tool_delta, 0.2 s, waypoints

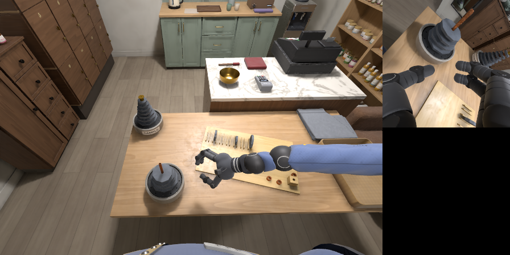R 35 747 375, -76 61 22, -22 -57 80, 42, tips 0 -36 162, 15 28 160, -15 28 160. Base. Head 0 50. Camera 1727, 0 77 64, 100 0 0

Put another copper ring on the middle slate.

R451479466514490474491t500505496i500497500m500497500 B500500500
